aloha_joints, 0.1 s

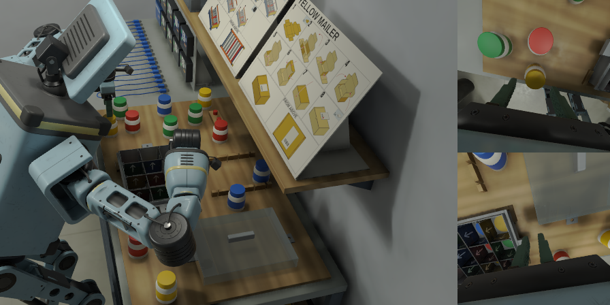R joints 138 82 -95 137 -77 98 -104, 335 -341 131, 0 1 -100, -34 -94 0, 18. L joints 118 51 -76 133 99 -100 -117, 368 196 127, 0 0 -100, -34 -94 0, 68. Torso joints 387. Base. Camera -316 -1271 1208, 51 59 -62, 79 -60 8
[2.060, 0.885, -1.319, 2.317, 1.733, -1.754, -2.048, 0.62, 2.408, 1.429, -1.658, 2.392, -1.349, 1.702, -1.813, 0.17, 0.387, 0.000, 0.000, 0.000]

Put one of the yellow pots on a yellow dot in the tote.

[2.048, 0.885, -1.325, 2.322, 1.718, -1.747, -2.046, 0.62, 2.408, 1.427, -1.658, 2.393, -1.349, 1.702, -1.810, 0.17, 0.387, 0.000, 0.000, 0.000]
